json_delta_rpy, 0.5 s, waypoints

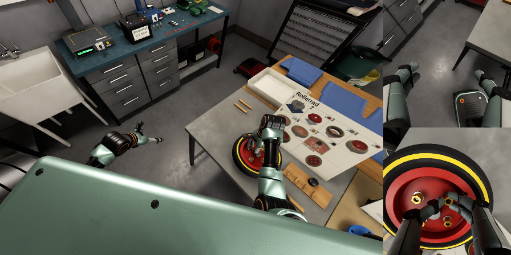R 484 -228 91, 0 0 -100, 98 20 0, 5, tips 0 -12 145, 12 9 146, -12 11 146. L 402 300 151, 60 -11 -79, -18 -98 0, 107, tips 0 63 145, 12 -61 147, -12 -62 147. Base. Camera 118 16 797, 50 12 -86, 23 -97 0

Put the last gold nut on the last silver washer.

{"right": {"position": {"x": 0.7, "y": 4.0, "z": -1.0}, "rotation": {"roll": 0.0, "pitch": -0.3, "yaw": -62.3}, "grip": 0.00, "thumb": {"thumb_x": 0.0, "thumb_y": 12.2, "thumb_z": -5.1}, "index": {"index_x": 0.0, "index_y": -7.5, "index_z": -3.8}, "middle": {"middle_x": 0.0, "middle_y": -7.8, "middle_z": -2.9}}, "left": {"position": {"x": 0.1, "y": 0.3, "z": -0.1}, "thumb": {"thumb_x": 0.0, "thumb_y": 0.1, "thumb_z": 0.0}, "index": {"index_x": 0.0, "index_y": 0.0, "index_z": -0.2}, "middle": {"middle_x": 0.0, "middle_y": 0.0, "middle_z": -0.4}}}
